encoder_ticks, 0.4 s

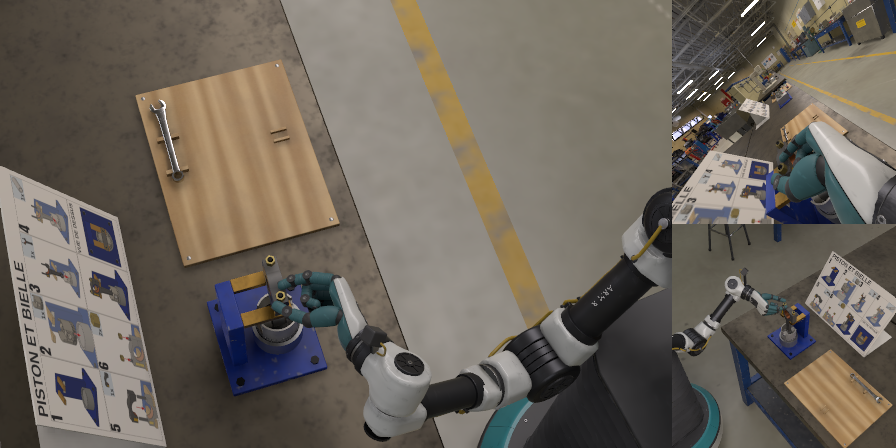R joints 39 -8 86 -79 -82 142, 589 -349 225, 79 -56 -23, -59 -81 -4, 9, tips 15 29 125, 15 64 125, 7 43 70, -10 41 61, -21 39 57. Torso joints 271. Base. Camera 815 245 1751, -20 -39 -90, -92 40 3
2490,1961,3023,1151,1110,3662,9,15,29,125,15,64,125,7,43,70,-10,41,61,-21,39,57,271,0,0,2048

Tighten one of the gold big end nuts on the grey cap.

2497,1951,3098,1193,1072,3527,16,15,24,125,15,70,125,7,43,73,-10,41,64,-22,40,58,271,0,0,2048
